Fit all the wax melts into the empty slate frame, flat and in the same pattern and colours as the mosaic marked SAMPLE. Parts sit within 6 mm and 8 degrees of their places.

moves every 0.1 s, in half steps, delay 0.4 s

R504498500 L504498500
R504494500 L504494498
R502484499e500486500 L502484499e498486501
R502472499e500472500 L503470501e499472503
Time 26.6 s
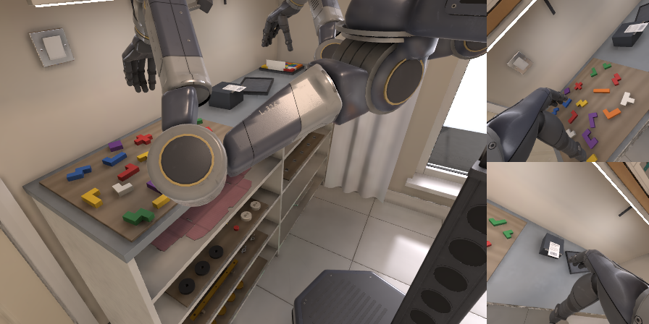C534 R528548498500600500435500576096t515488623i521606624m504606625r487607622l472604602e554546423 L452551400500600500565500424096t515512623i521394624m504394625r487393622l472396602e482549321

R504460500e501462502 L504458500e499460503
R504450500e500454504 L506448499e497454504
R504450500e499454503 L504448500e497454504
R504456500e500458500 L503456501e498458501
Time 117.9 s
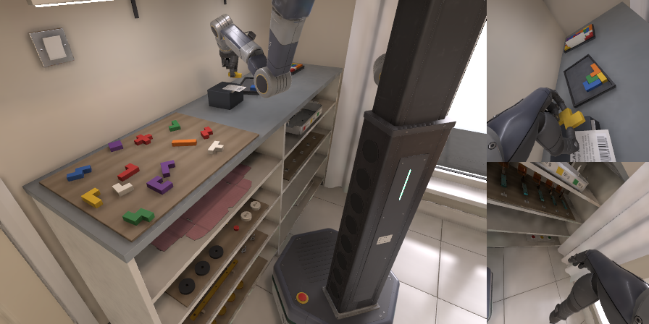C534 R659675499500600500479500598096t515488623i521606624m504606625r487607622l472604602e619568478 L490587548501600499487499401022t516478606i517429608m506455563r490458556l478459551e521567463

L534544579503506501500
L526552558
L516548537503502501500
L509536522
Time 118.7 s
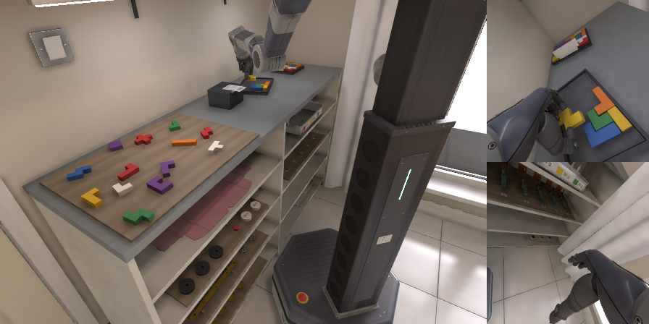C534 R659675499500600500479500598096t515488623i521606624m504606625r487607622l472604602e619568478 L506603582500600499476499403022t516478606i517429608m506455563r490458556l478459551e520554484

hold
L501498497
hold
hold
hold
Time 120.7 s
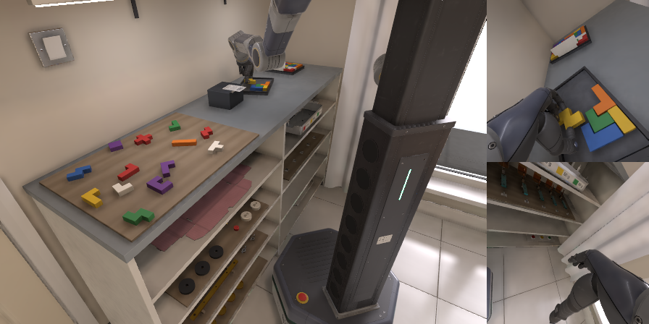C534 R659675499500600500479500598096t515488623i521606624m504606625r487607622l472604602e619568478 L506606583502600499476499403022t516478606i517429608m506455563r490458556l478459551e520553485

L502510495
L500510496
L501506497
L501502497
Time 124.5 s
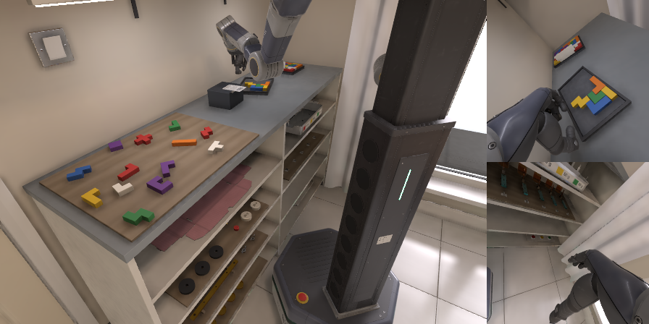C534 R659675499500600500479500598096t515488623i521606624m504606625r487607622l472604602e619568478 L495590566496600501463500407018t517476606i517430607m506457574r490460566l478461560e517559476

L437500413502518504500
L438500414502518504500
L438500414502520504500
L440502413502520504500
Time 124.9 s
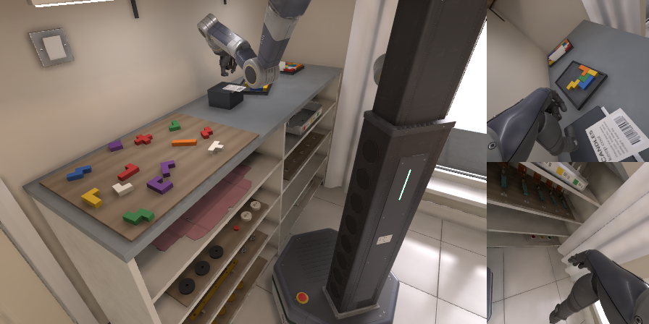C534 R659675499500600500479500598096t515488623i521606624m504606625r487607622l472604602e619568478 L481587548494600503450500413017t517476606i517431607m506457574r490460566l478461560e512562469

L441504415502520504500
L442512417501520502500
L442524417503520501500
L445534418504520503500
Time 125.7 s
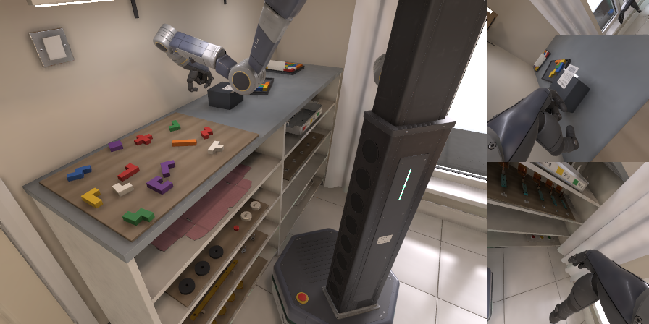C534 R659675499500600500479500598096t515488623i521606624m504606625r487607622l472604602e619568478 L454591510491599511426501432018t517476606i517430607m506457574r490460566l478461560e501561458

L459526438502518504500
L470520452502514504500
L480512468501510502500
L489506481501506502500
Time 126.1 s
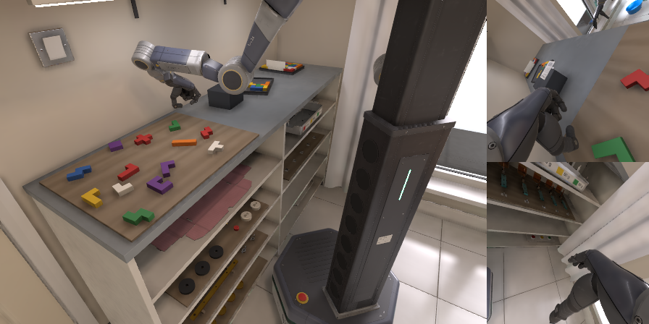C534 R659675499500600500479500598096t515488623i521606624m504606625r487607622l472604602e619568478 L442600493491598515416501446018t517476606i517430607m506457574r490460566l478461560e493558452

hold
hold
hold
hold
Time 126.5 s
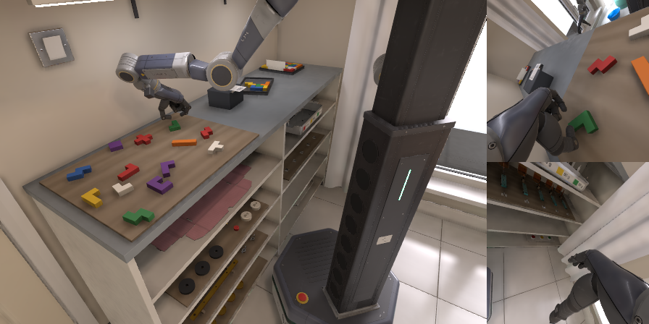C534 R659675499500600500479500598096t515488623i521606624m504606625r487607622l472604602e619568478 L434605482492598518410501456018t517476606i517430607m506457574r490460566l478461560e485554448

hold
hold
L504498498
hold
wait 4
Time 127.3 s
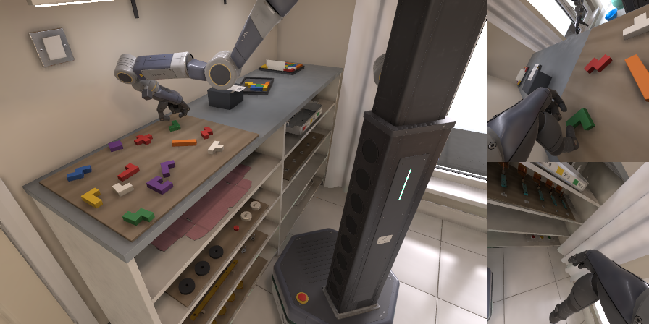C534 R659675499500600500479500598096t515488623i521606624m504606625r487607622l472604602e619568478 L434605481491598518410500457018t517476606i517430607m506457574r490460566l478461560e485553448

L504510498
L504520498
L504524498
L502522499
L502514499
L501506497
hold
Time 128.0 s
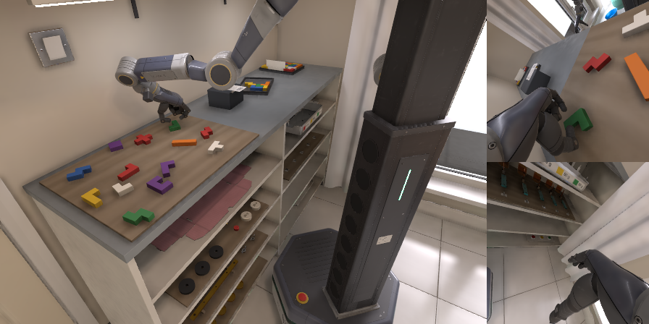C534 R659675499500600500479500598096t515488623i521606624m504606625r487607622l472604602e619568478 L434607481492598518410500457018t517476606i517430607m506457574r490460566l478461560e485553448

hold
hold
Lt501495500i501504500
hold
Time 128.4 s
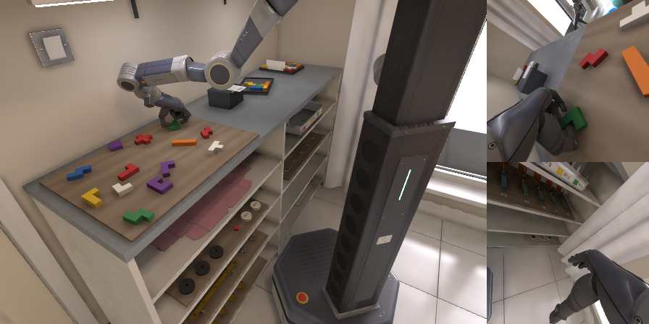C534 R659675499500600500479500598096t515488623i521606624m504606625r487607622l472604602e619568478 L434611481492598518410500457018t517476606i517430607m506457574r490460566l478461560e485553448

Li501504500
Li500504500
Lt500499500i500504500
Lt500498500i500504500
Lt500497500i500504500
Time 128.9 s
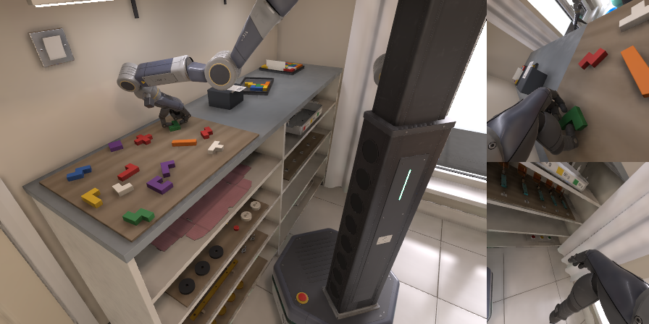C534 R659675499500600500479500598096t515488623i521606624m504606625r487607622l472604602e619568478 L434611481491598518410500457013t517473606i518433607m506457574r490460566l478461560e485553448

Lt500496500i500502500
Lt500499499i500502499
Lt501497498i501505498m500500497r500500498l501499498
Lt501494496i502507496r500500497
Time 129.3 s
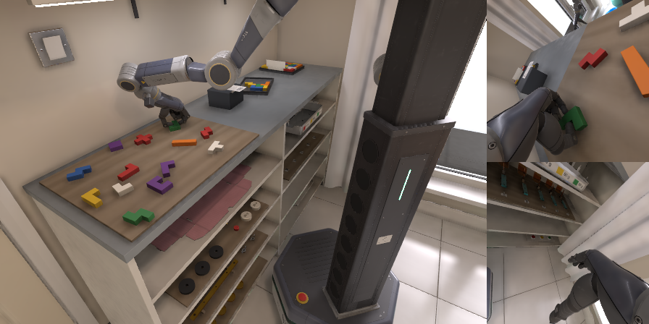C534 R659675499500600500479500598096t515488623i521606624m504606625r487607622l472604602e619568478 L434611481491598518410500457007t518470606i518438608m506457574r490460566l478461560e485553448

Lm500500497l501499497
L502492499t500492497i501508496m500500497r500500497
L502482499m500500497r500500497l500500498
L504470498t500493497m500500497l500500498
L504454498m500500497r500500497l500500498
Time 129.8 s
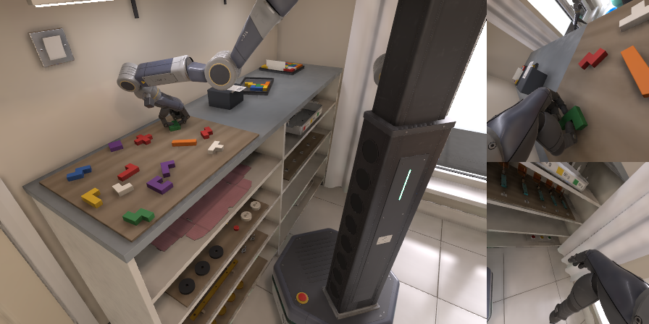C534 R659675499500600500479500598096t515488623i521606624m504606625r487607622l472604602e619568478 L434611481492598518410500457006t518469606i519439607m506457571r490460564l479460558e485553448

L502444499
L502438499m500500497r500499497l500499498
L502438499e487492477
L502446499e481490456
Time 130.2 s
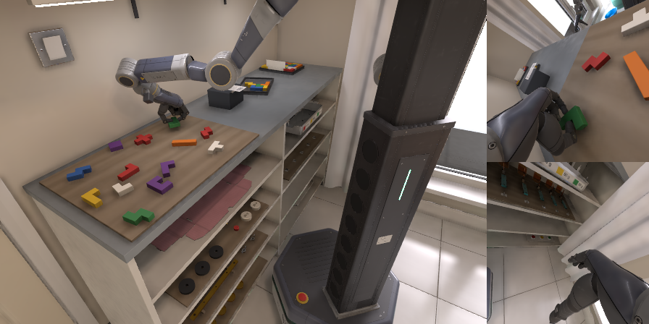C534 R659675499500600500479500598096t515488623i521606624m504606625r487607622l472604602e619568478 L434607481491598518410500457006t518468606i518439608m506457568r490460561l479460555e485554448

L503458496m500499498r500499498l500499498e481488456
L504478498e488492475
L502494499
Lm500499500r499498499
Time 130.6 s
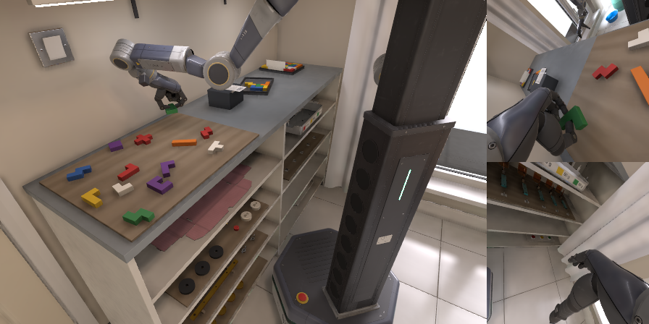C534 R659675499500600500479500598096t515488623i521606624m504606625r487607622l472604602e619568478 L434593481491598518410500457006t518468606i518439608m506457564r490459558l478459553e484553446

hold
B501499500
B506494500
B516484500
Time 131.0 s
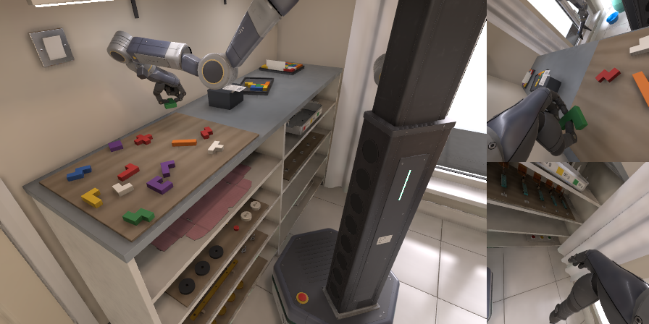C534 R659675499500600500479500598096t515488623i521606624m504606625r487607622l472604602e619568478 L434590481491598518410500457006t518468606i518439608m506456563r490458556l478458551e482551440

L506496504 B526474500
B534466500
B538462500
B538462500
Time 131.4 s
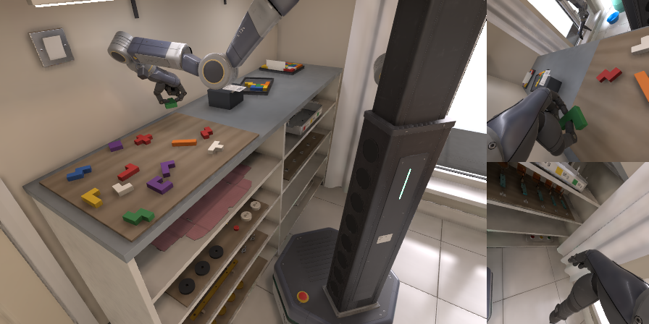C534 R660675500500600500479500598096t515488623i521606624m504606625r487607622l472604602e620568479 L434590482492598518410500457007t518468606i518439608m506455563r490457556l478458551e483551441

B534466500
B527473500
B517483500
hold
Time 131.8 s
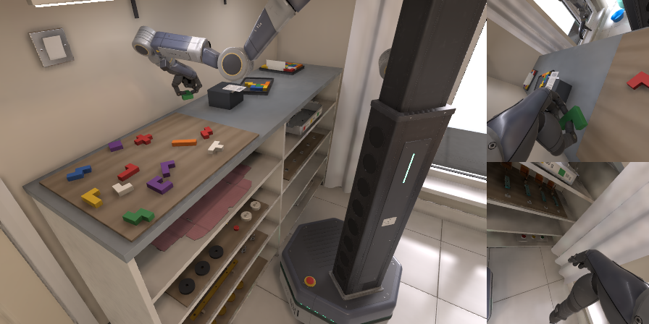C534 R673676520500600499479500598096t515488623i521606624m504606625r487607622l472604602e631568496 L448589502491598518410500457007t518468606i518439608m506455563r490457556l478458551e494552458

hold
hold
hold
hold
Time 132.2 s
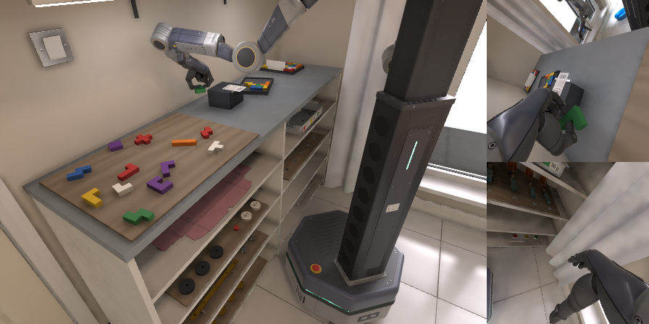C534 R681676532500600499479501598096t515488623i521606624m504606625r487607622l472604602e640568510 L456589514491598517410500457007t518468606i518439608m506455563r490457556l478458551e503551472

hold
hold
hold
hold
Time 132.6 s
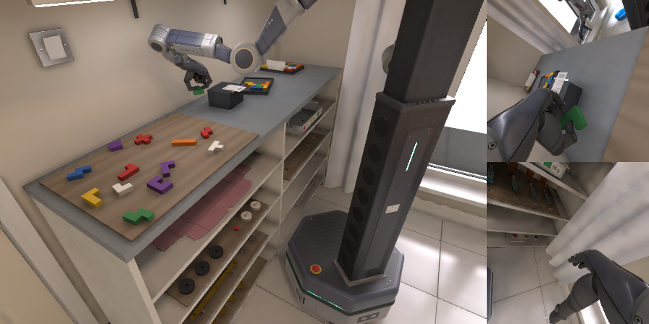C534 R680675531500600500479500598096t515488623i521606624m504606625r487607622l472604602e640568510 L454590512492598518410500456007t518468606i518439608m506455563r490457556l478458551e503551472

hold
L507496505500494500500
L511492513500488500500
L516488519500482500500
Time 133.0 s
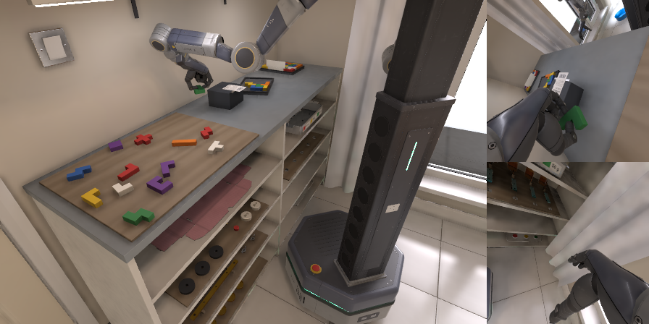C534 R680675531500600500479500598096t515488623i521606624m504606625r487607622l472604602e640568510 L455589513491598518410500457007t518468606i518439608m506455563r490457556l478458551e503551472

L519488524500474500500
L522492532500468500500
L524496535500466500500
L525498537500464500500
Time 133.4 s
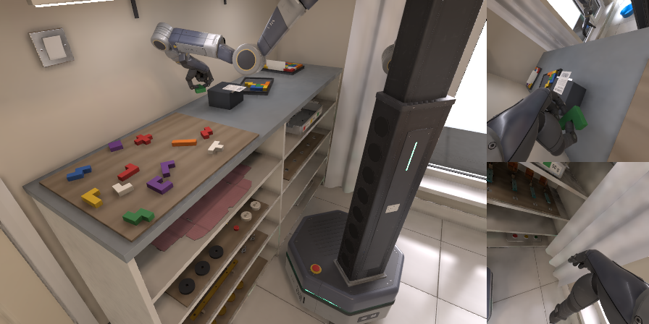C534 R680675531500600500479500598096t515488623i521606624m504606625r487607622l472604602e640568510 L456589515490598517413500451007t518468606i518439608m506455563r490457556l478458551e504552472

L526498539500462500500
L525498537500464500500
L525498537501464502500
L526498539503464501500
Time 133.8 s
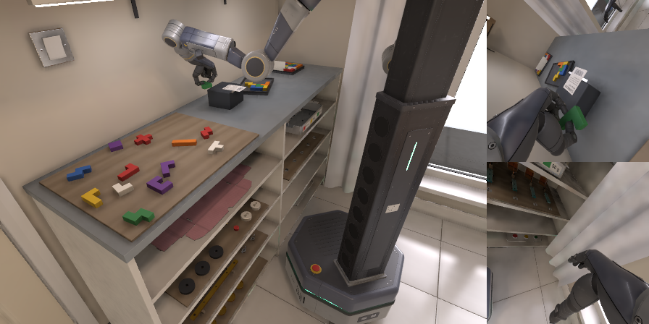C534 R680675531500600500479500598096t515488623i521606624m504606625r487607622l472604602e640568510 L460587521487598514425500434007t518468606i518439608m506455563r490457556l478458551e511558474

L527498538502464499500
L527498538500464500500
L527498538500464500500
L528498540500462500500
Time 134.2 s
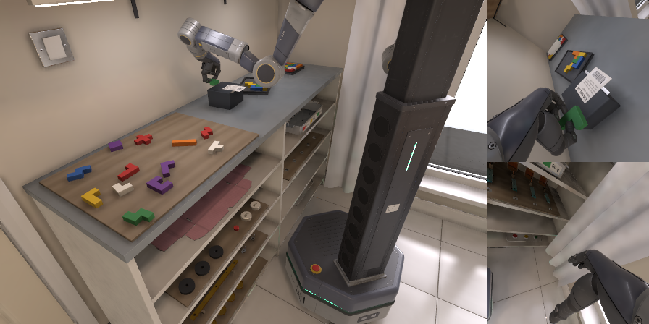C534 R680675531500600500479500598096t515488623i521606624m504606625r487607622l472604602e640568510 L465587531483598510450500413007t518468606i518439608m506455563r490457556l478458551e520563476

L529498541501462502500
L532498542501464502500
L532498542500464500500
L533500544502464499500
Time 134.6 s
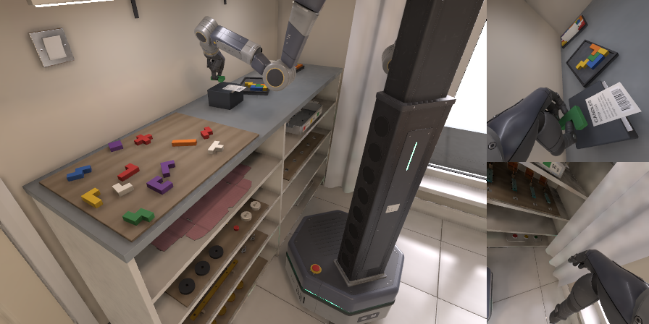C534 R680675531500600500479500598096t515488623i521606624m504606625r487607622l472604602e640568510 L471587540482598505477500403007t518468606i518439608m506455563r490457556l478458551e529567477

L533500546502464499500
L534500548500464500500
L534500548501462502500
L536506547501462502500
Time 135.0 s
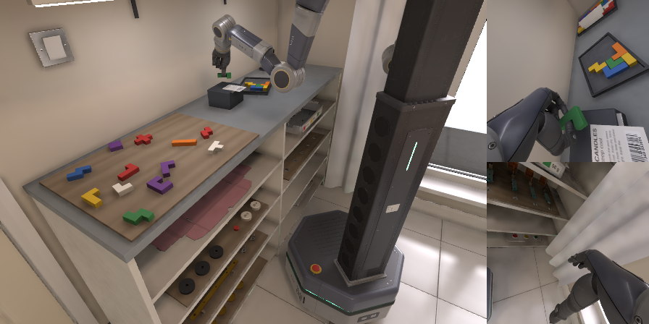C534 R680675531500600500479500598096t515488623i521606624m504606625r487607622l472604602e640568510 L477587550481598499505500400007t518468606i518439608m506455563r490457556l478458551e536569478

L536514547500464500500
L534518548502464499500
L532522547502462499500
L533526546500462500500
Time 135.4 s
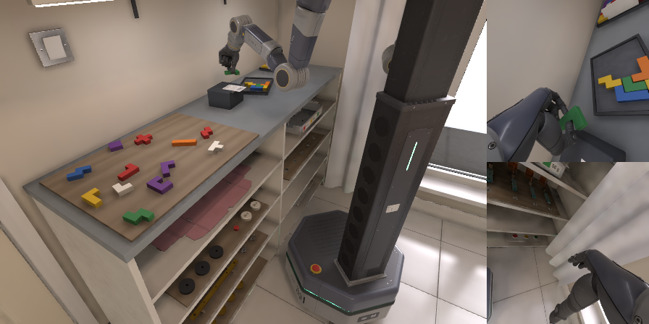C534 R680675531500600500479500598096t515488623i521606624m504606625r487607622l472604602e640568510 L484588560482598495530500405007t518468606i518439608m506455563r490457556l478458551e539570480

L534526543500464500500
L534524542503464501500
L533522540503462501500
L532518538500462500500
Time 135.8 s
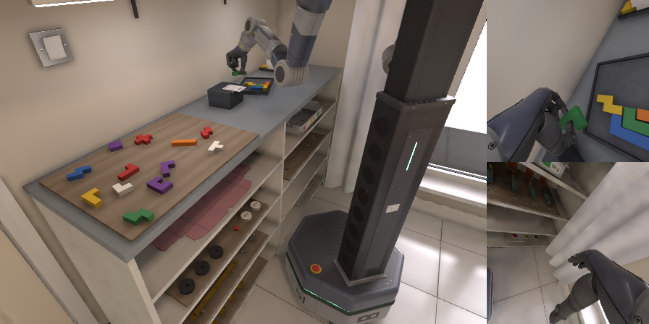C534 R680675531500600500479500598096t515488623i521606624m504606625r487607622l472604602e640568510 L492593572485598489559500419007t518468606i518439608m506455563r490457556l478458551e539569485

L532514538500464500500
L531514536502464499500
L529514533502464499500t499493497i502509495
L525514528500468500500
